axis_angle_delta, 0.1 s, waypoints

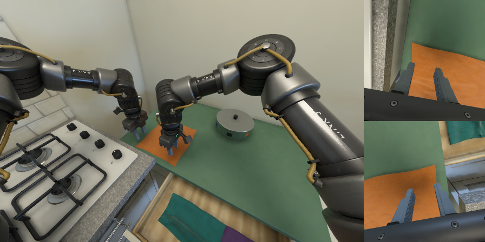R 466 32 926, 0 0 -100, -87 50 0, 36. L 563 203 925, 0 0 -100, 87 -49 0, 36. Base. Head -1 41. Camera 134 -2 1388, 75 -2 -66, -2 -100 0

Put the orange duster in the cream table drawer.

right position: -0.1 -0.1 -2.8; rotation: 0.50 -0.54 0.68 0.6
left position: -0.2 0.0 -2.8; rotation: 0.06 0.66 0.75 0.4
base: 0.1 0.0 0.0
head: -0.6 -0.2
